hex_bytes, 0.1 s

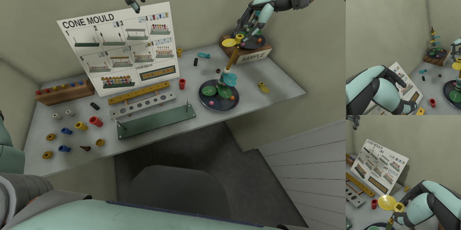R 199 206 374, -41 89 -22, -48 0 88, 10, tips 12 23 104, 13 54 105, 6 38 53. L -76 103 328, 42 91 -5, -11 0 -99, 21, tips 12 -16 105, 13 -62 105, 6 -36 62. Base. Camera 465, -2 89 46, 100 3 0

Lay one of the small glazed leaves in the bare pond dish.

8027C78157ED84F81FFFF800800800800800800800800800807803801800800800BC4800800800800800800800800800800800800
